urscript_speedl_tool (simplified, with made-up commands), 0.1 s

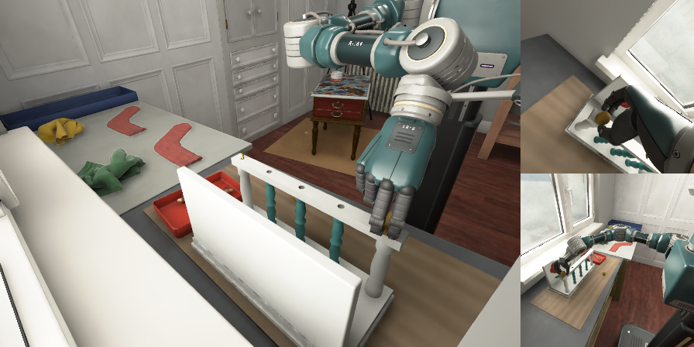R 171 278 291, 0 100 2, -62 1 -78, 27, tips 15 26 123, 24 68 125, 6 67 124, -10 42 56, -22 42 50. Base. Camera 484, -3 55 84, 100 5 0

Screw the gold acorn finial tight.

speedl(in_tool([0.000, 0.000, 0.000, -0.01, 0.00, -1.82]), a=5)
rq_move(182)
set_thumb([0.000, -0.012, 0.008])
set_index([0.000, 0.000, 0.000])
set_middle([0.000, 0.000, 0.000])
set_ring([0.000, 0.000, 0.000])
set_little([-0.002, -0.008, 0.017])
set_base([0.000, 0.000, 0.00])
